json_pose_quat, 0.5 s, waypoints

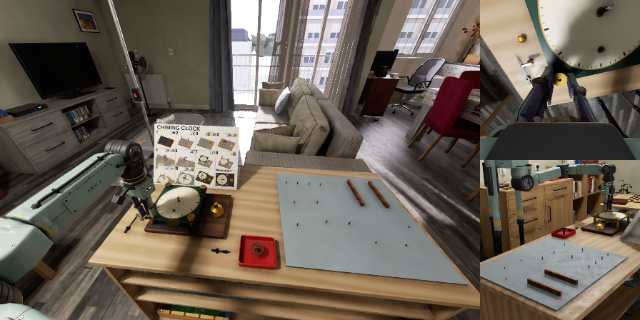R 721 240 96, -1 0 -100, -50 -87 0, 24. Base. Camera 243 -14 605, 82 -13 -56, -16 -99 0
{"arm": {"position": [0.721, 0.240, 0.096], "rotation": [0.001, -0.966, 0.259, 0.003], "gripper": 0.024}, "base": [0.000, 0.000, 0.000]}

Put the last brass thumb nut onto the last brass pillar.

{"arm": {"position": [0.721, 0.240, 0.095], "rotation": [0.002, -0.656, 0.754, 0.002], "gripper": 0.015}}
